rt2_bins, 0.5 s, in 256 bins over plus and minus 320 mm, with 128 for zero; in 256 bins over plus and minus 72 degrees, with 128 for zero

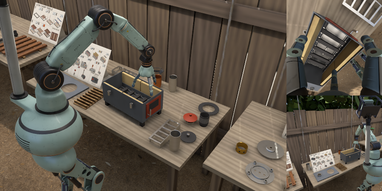R 510 -196 901, 1 0 -100, -100 4 -1, 142, tips 0 -82 146, 71 41 146, -71 41 147. Base. Camera -692 -1090 1902, 65 49 -58, 61 -79 0

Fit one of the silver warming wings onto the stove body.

0 128 128 128 128 128 128 0 128 128 128 128 128 128 128 128 128 133 122 128
